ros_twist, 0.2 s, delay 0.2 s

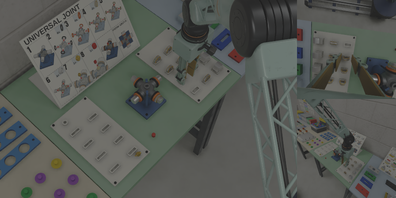R 758 -524 63, 0 0 -100, 0 100 0, 44. Base. Camera 293 255 1359, 33 -40 -86, -74 -68 3

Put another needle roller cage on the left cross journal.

twist: {linear: {x: -0.001, y: 0.000, z: -0.026}, angular: {x: 0.00, y: 0.00, z: 0.00}}
gripper: {position: 0.044}
cmd_vel: {linear: {x: 0.000, y: 0.000}, angular: {z: 0.00}}
